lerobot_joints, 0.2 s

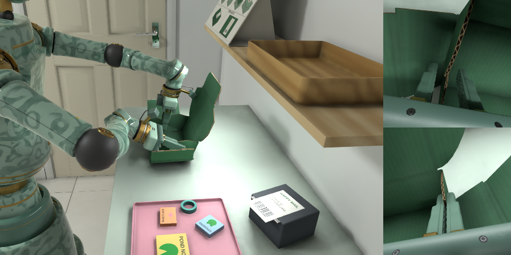R joints 76 37 -98 116 28 -103 132, 573 -149 853, 90 -10 -42, -11 -99 0, 2. L joints 87 10 -81 63 123 -120 88, 552 61 838, -20 3 -98, -11 -99 -1, 30. Torso joints 252. Base. Camera 373 -1041 1366, 23 87 -43, 97 -24 3
{"right_j1.pos": 76.1, "right_j2.pos": 36.6, "right_j3.pos": -98.4, "right_j4.pos": 116.1, "right_j5.pos": 27.8, "right_j6.pos": -103.2, "right_j7.pos": 132.3, "right_grip.pos": 2, "left_j1.pos": 86.8, "left_j2.pos": 9.5, "left_j3.pos": -81.3, "left_j4.pos": 62.8, "left_j5.pos": 123.1, "left_j6.pos": -119.9, "left_j7.pos": 87.6, "left_grip.pos": 27, "t1.pos": 252.3, "forward.pos": 0.0, "left.pos": 0.0, "turn_left.pos": 0.0}

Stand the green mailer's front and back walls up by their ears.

{"right_j1.pos": 74.8, "right_j2.pos": 36.1, "right_j3.pos": -99.5, "right_j4.pos": 115.0, "right_j5.pos": 24.2, "right_j6.pos": -103.5, "right_j7.pos": 134.2, "right_grip.pos": 0, "left_j1.pos": 87.5, "left_j2.pos": 6.9, "left_j3.pos": -79.5, "left_j4.pos": 56.2, "left_j5.pos": 119.1, "left_j6.pos": -118.2, "left_j7.pos": 82.3, "left_grip.pos": 27, "t1.pos": 251.7, "forward.pos": 0.0, "left.pos": -0.1, "turn_left.pos": 0.0}
